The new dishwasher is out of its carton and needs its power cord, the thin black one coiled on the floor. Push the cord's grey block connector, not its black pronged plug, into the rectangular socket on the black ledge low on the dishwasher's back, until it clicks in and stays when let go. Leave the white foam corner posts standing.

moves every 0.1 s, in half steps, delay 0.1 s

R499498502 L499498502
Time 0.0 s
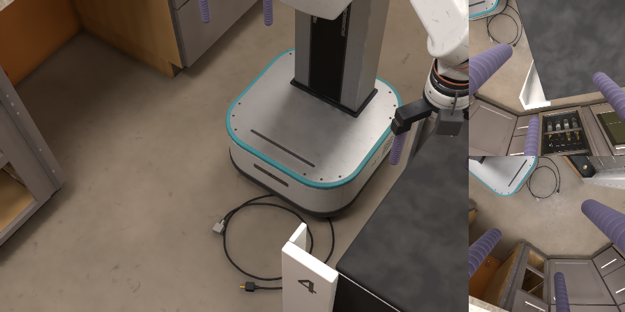C557 R491703463500600500580500440116e432650541 L568712389499600500580500440116e540636483

R491510496499506502500 L500492500498500501500
R478530487497514505500 L501486498496500499500
R465548476496522509500 L504478493495500497500
R454562467493528512500 L503472489493500498500
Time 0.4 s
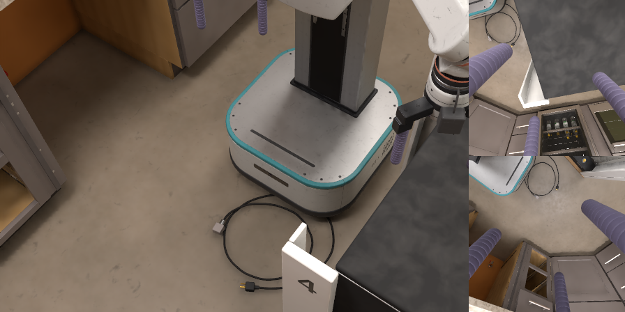C557 R488707461497600499575502434116e431651540 L568710388500600498580499440116e540636483

R449572464492532515500 L505470486493500498500
R447576467492532515500 L505468486493500498500
R445576467492532515500 L505468486491500498500
R444580468492532515500 L505468488491500498500
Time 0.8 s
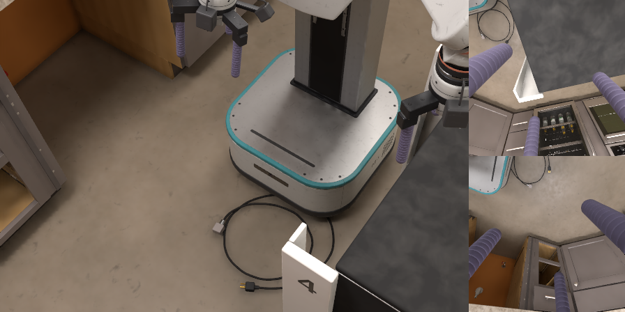C557 R477724453486599496557505418116e429655536 L569704384502600493580495440116e541635483

R445582472490530515500 L505466488491500496500
R446584475487528514500 L505468488493500496500e495504495
R446586477487528514500 L505468488493500498500e496504493
R447588479487528514500 L503468489491500498500
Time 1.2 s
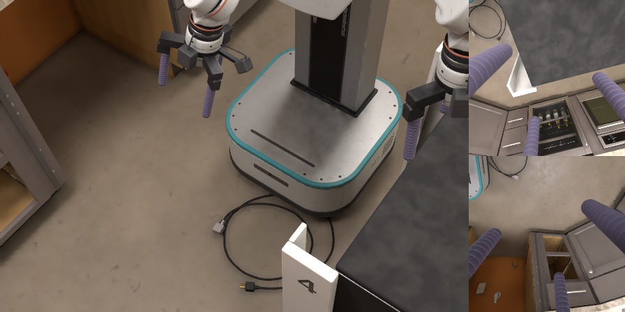C557 R464743446474596494535503406116e428661531 L570697381504599487580489441116e541635484

R450588485487526514500 L503468489491500498500
R451588488485524512500 L504466491493500498500
R454592492483522513500 L504466493493500498500
R455594496483522513500 L504466493491500496500
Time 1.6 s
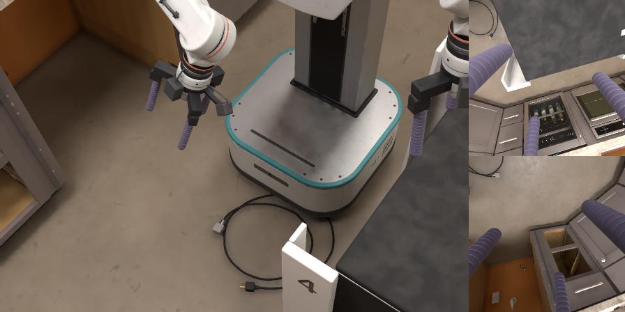C557 R453763442463592491515496401116e426669525 L571690378505598482580485441116e542634485

R460594498484520511500 L502468493491500496500
R463594502484518509500 L502466493491500498500
R467596507481518507500 L504466491491500498500
R472598512481516505500 L504466491493500498500e498504492
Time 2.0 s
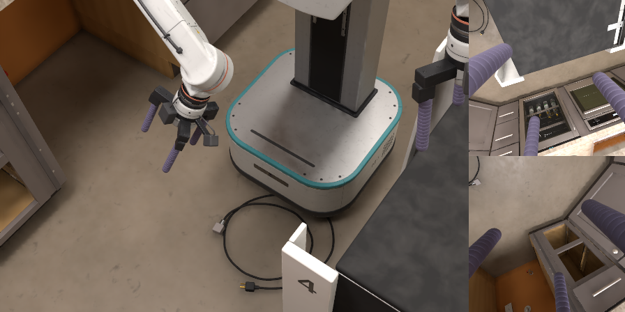C557 R444785442454588487500485401116e424679520 L572683375507597475579479443116e542634486

R478598516482514503500 L503468489493500498500
R482598519482512501500 L503468489491500498500
R488598524484510500500 L504466491491500498500
R494598531483510498500 L504466491493500498500
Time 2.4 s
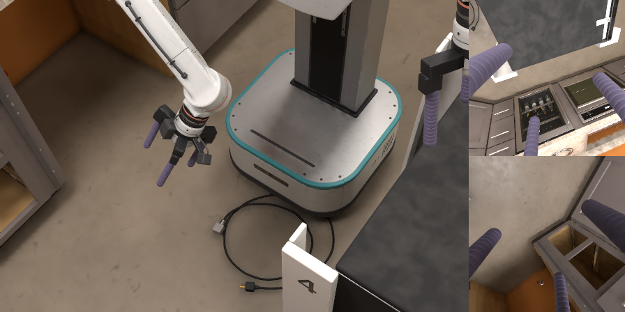C557 R440808445451585480490472404116e421691517 L573676372509595470579475444116e543634485

R499596535484508494500 L504468491493500498500
R503594541486508493500e477572506 L504468491491500496500
R508592545487506491500e476576511 L502464493491500496500
R514592550489506489500 L501464496491500498500
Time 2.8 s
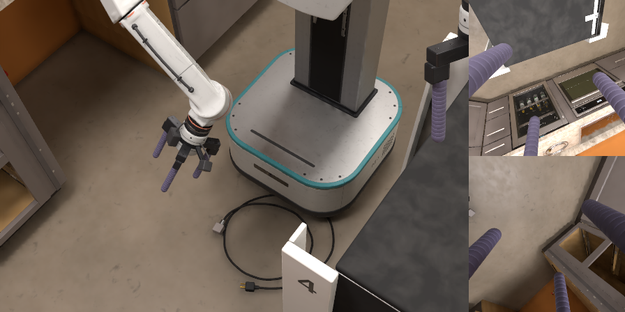C557 R440830453452584475482462409116e417706516 L574669369511593464578470445116e544634485

R519588553488506487500 L503464497491500498500e498504494
R524586560492504486500 L505466495493500498500
R526580564494504485500 L502466493493500498500
R528576565495506483500 L502466493491500496500
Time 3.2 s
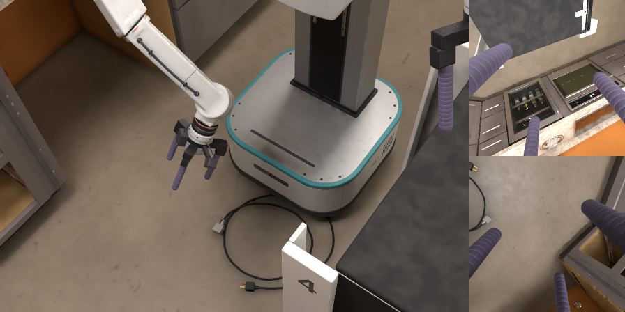C557 R444849465460587470474458413116e412722520 L575662367512591460578466447116e544634485

R530572571497506482500 L503464495491500496500
R533568574497504482500 L501464496491500498500
R530558566500504484500 L503470497493500498500
R524544551500504485500 L503478497495500497500
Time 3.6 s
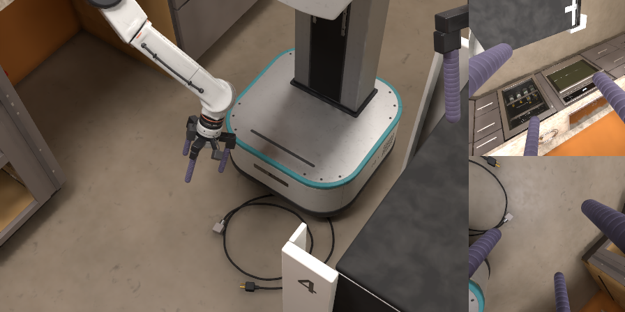C557 R451866481470591470465461415116e409736527 L575655366514588454577461449116e545633485

R515526531500502492500 L502486499
L501494502498500501500
hold
hold
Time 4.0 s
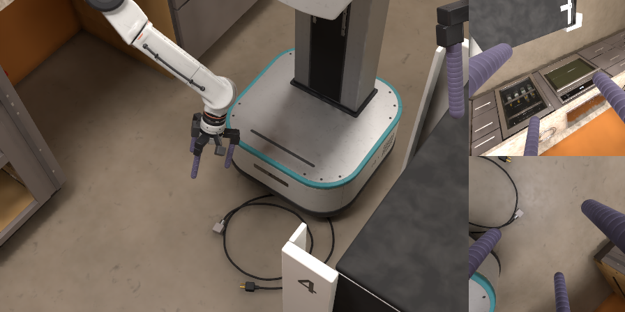C557 R454871486474592471462462415116e407741531 L575652365514587452577460450116e546633485

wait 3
L501496504
L502496506
hold
hold
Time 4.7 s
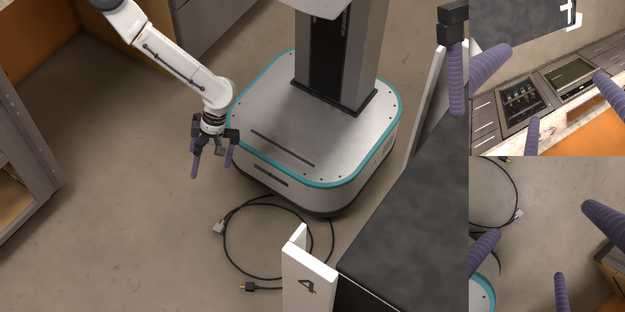C557 R454871486475592471462463415116e407741531 L575652365514587452577460450116e546633486

hold
L499500502
R501506502e496512507 L499506502e496512493
R501514502e496520507 L501514502e496520493
R499522502e499526502 L501522502e498528494
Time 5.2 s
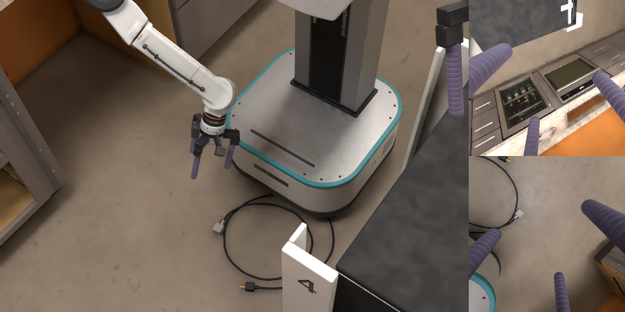C557 R454872486475592471462463415116e407742531 L575654365514587452577460450116e545634486

R498530501e500530500 L501528504e500534494
R501538502e500538500 L501536504e501540496
R501542502e500544500 L501542502e499542496
R501548502e502548501 L501548502e495544497
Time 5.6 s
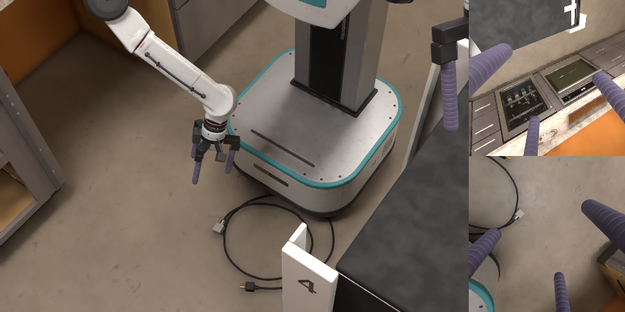C557 R454880486475592471462463415116e407749532 L575661365514587452577460450116e545641485

R500546500e502546499 L501546504e495544497
R500542500e500544500 L499540504e497544497
R500542500e500544500 L499540504e499544496
R501542502e500544500 L501540502e499544496
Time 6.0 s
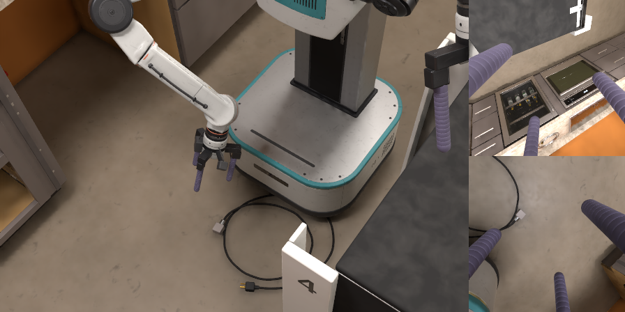C557 R454890486474592471462463415116e407760532 L575672365514587452577460450116e544650486

R501540502e500542500 L501540502e498542494
R500536500e500538500 L501536502e500542494
R500538500e500540500 L501536504e501542496
R500538500e498540501 L501538504e501542496
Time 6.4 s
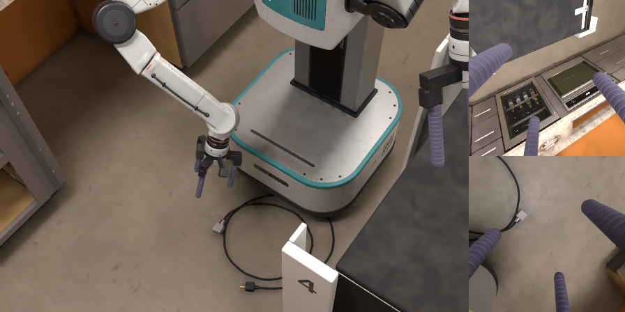C557 R454899486475592471462463415116e407769532 L575681365514587452577460450116e544659486

R501540502e501542502 L499540502e499544496
R500540500e500544500 L499540502e498544494
R500540500e500542500 L501538502e498544494
R500540500e500542500 L501540504e499542496
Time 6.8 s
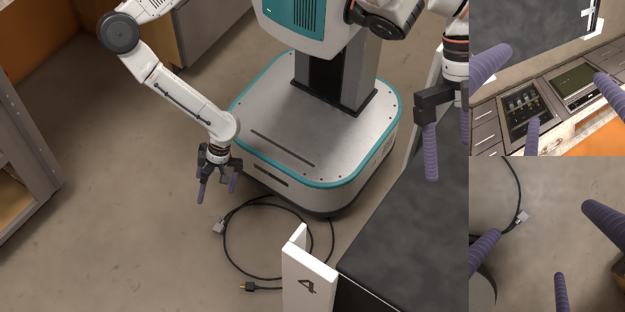C557 R454909486475592471462463415116e407778532 L575691365514587452577460450116e544669486

R501538502e500542500 L501538504e499542496
R502540501e500542500 L501538502e499542496
R500538500e500540500 L501538502e500542494
R500538500e498542501 L501540502e501542496
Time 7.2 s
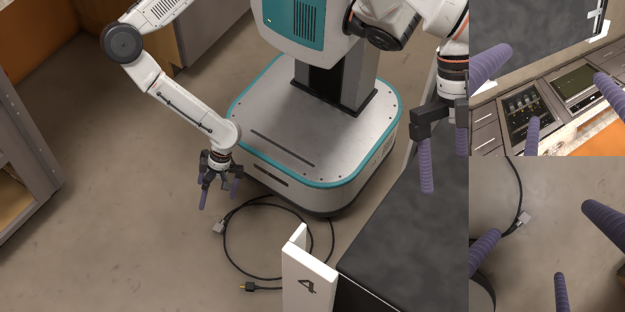C557 R454918486475592471462463415116e407788532 L575700365514587452577460450116e544678486

R500540500e499542502 L501538504e499542496
R501536502e500540500 L501534504e499542496
R500538500e500540500 L499538502e499542496
R500540500e500540500 L501540502e499542496
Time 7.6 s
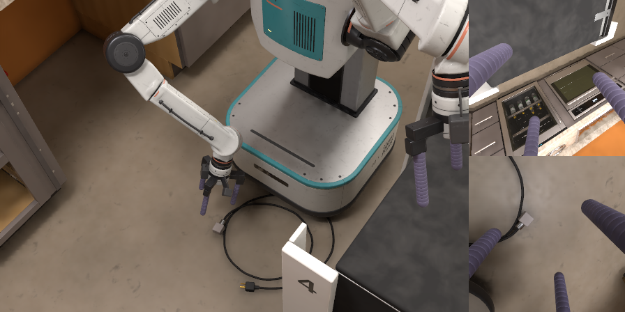C557 R454927486475592471462463415116e407797532 L575709366514587452577460450116e544687486

R501540502e500542500 L501538502e499542496
R500538500e500540500 L501538502e499542496
R500538500e500540500 L499536502e499542496
R500536500e498540501 L501536502e501542496
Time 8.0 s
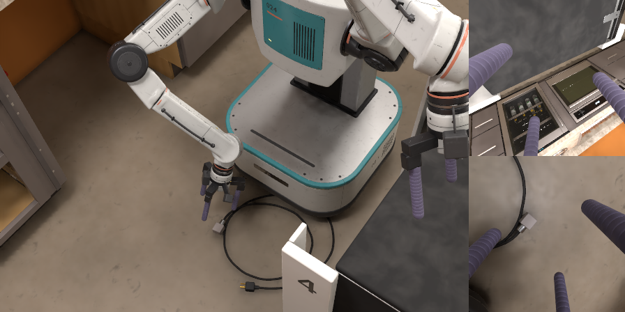C557 R454936486475592471462463415116e407806532 L575718365514587452577460450116e544696486

R500538500e498540501 L501538504e501542496
R500536500e498540501 L501536504e501542496
R501532502e498536501 L501530502e502542493
R501524502e496528501 L501522502e502536491
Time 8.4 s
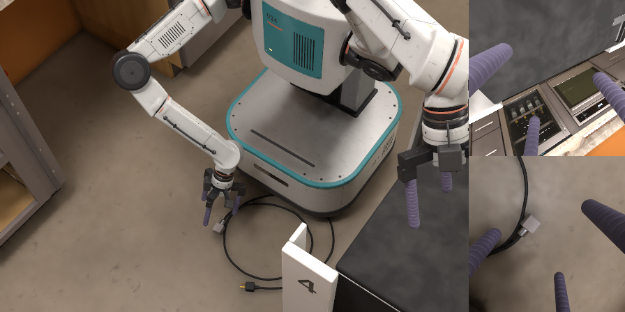C557 R454945486475592471462463415116e407815532 L575726366514587452577460450116e545705486

R500516500e498520501 L501516502e500524494
R500508500e500510500 L501508502e501512496
Le499504496
hold
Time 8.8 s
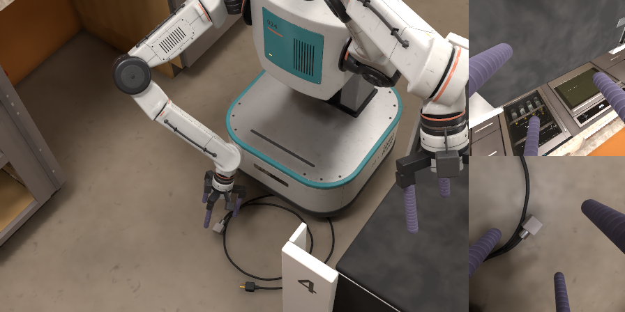C557 R454948486475592471462463415116e407819532 L575729365514587452577460450116e545711485

hold
R500500500
hold
Re504496493
Re511484478
Re516476469
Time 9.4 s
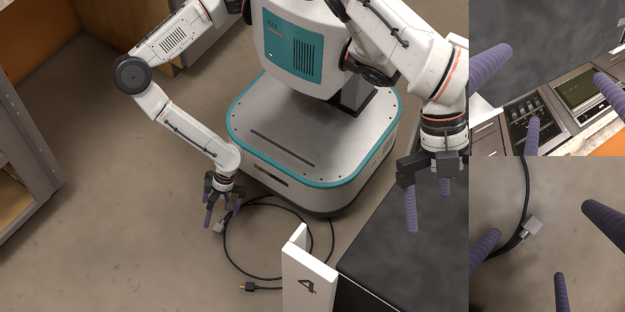C557 R454948486475592471462463415116e407818531 L575730365514587452577460450116e545710485

Re520474466
Re522472465
Re524476467
R499506498500502500460e527484468
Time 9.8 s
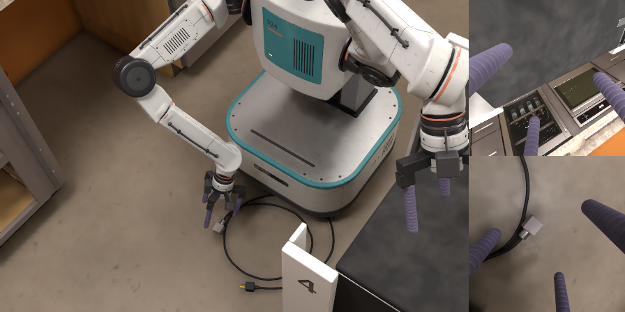C557 R454948486475592470462462415116e411813524 L575730365514587452577460450116e545711485

R499524498500502500460e526504474
R500542494498502501460e523530485
R502560491498502501463
R502566493498502501500
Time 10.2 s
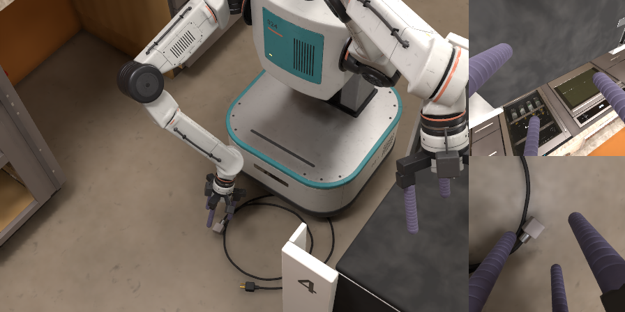C557 R454953485474592470461462416075e417814518 L575730365514587452577460450116e545711485

R503556495496500501500
R499542496496500501500
R499530498e513524501
R499518498498500501500e515512494
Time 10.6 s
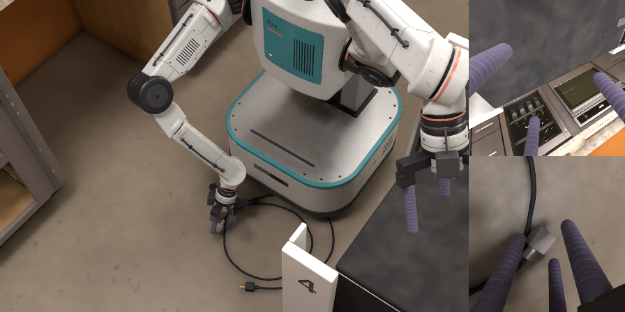C557 R454966484473591469460460417055e421825519 L575730365514587452577460450116e545711485

Re509506495
R500500500
hold
hold
R502496499497498497500
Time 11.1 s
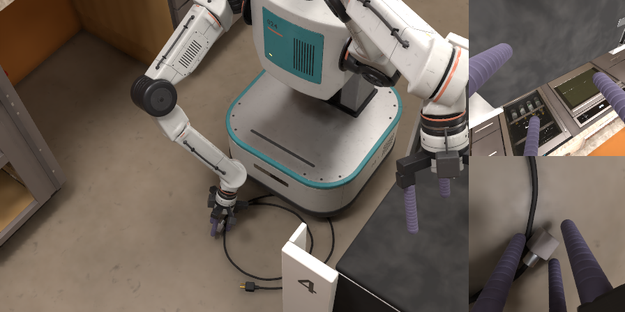C557 R454969483473591468461459418055e423826518 L575730365514587452577460450116e545710485

R503494497496496495500
hold
R499498498499498498500
R500498500
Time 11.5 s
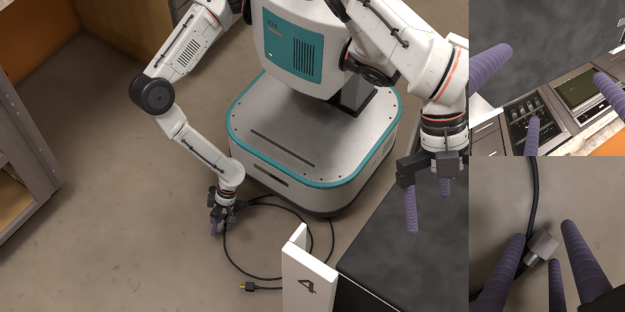C557 R454968483475591467461459417055e421826519 L575730365514587452577460450116e545710485

hold
R500498500500500500482
hold
hold
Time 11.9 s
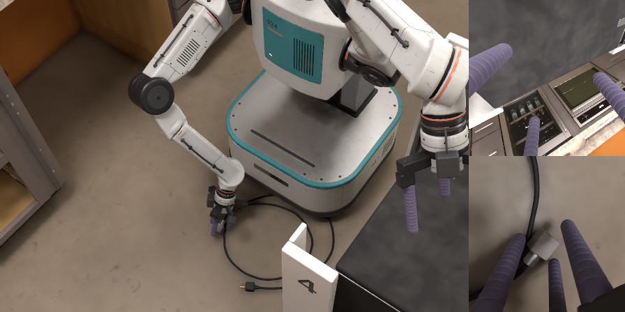C557 R454968483476591467461460417055e421826519 L575730365514587452577460450116e545710485

hold
hold
hold
R491500488493500506500
R480500472485500512500
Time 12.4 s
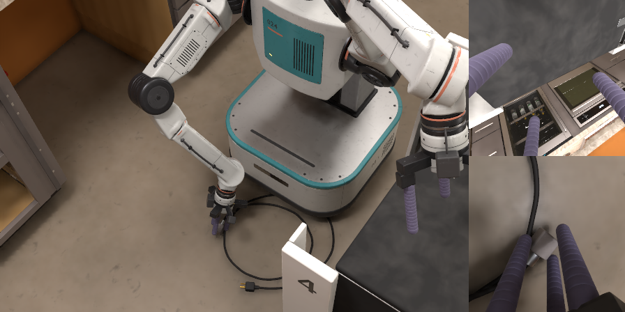C557 R454968483476591467461460417039e421826519 L575730365514587452577460450116e545710485

R473498462478500516500
R465496456471502516500
R462494452467500517500
R467494455467500517500
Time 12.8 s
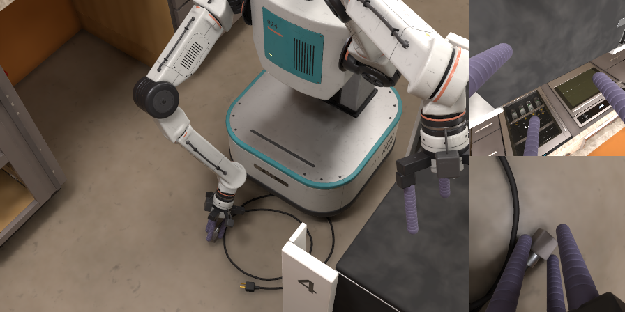C557 R448968475466582453466443425039e424830519 L575730365514587452577460450116e545710485

R473492462469500515500
R478494471474500511500
R489496482485500506500
hold
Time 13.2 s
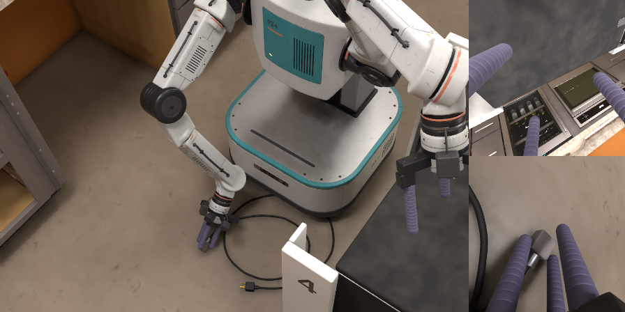C557 R442967466458566437473425440039e428836519 L575730365514587452577460450116e545710485

hold
hold
R501498502500500500461
hold
hold
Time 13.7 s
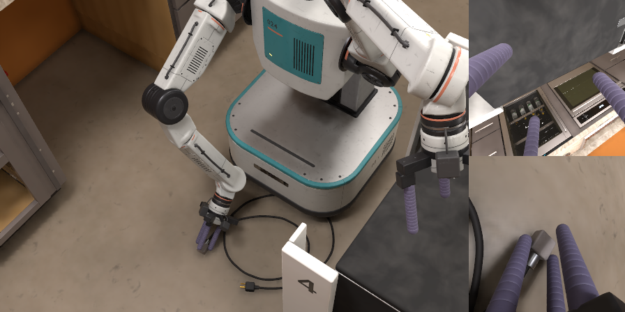C557 R442967466458564436474424441039e429837519 L575730365514587452577460450116e545710485

hold
hold
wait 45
R500494500
R504474501500506494500
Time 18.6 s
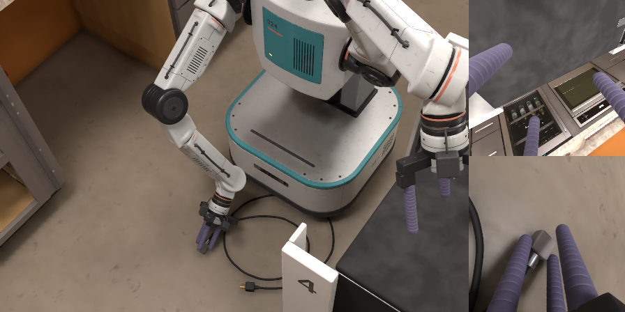C557 R442967466458564436474424441038e429837519 L575730365514587452577460450116e545710485

R509452502503512487500
R513430501505516480500
R519416501505520474500
R527416501507522471500
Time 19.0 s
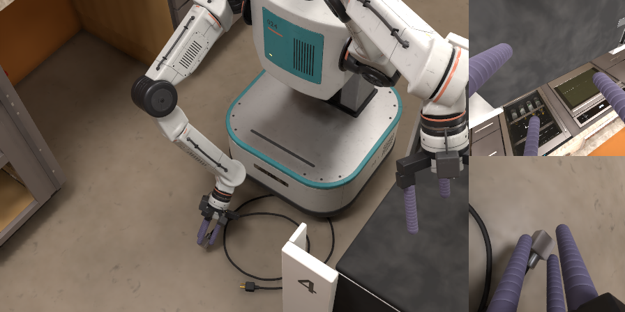C557 R444955466460571442459429442038e423827518 L575730365514587452577460450116e545710485

R535424501507522473500
R544432503507522473500
R553440504507522471500
R563450504507522471500
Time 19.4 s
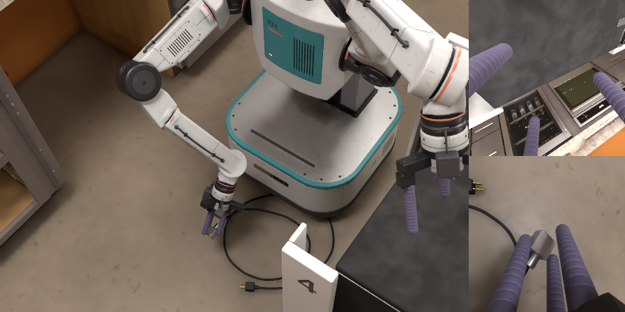C557 R452939467467581452437443448038e415813520 L575730365514587452577460450116e545710485

R569456504507522473500
R574460505505522474500
R574460505505522472500
R574460505507522471500
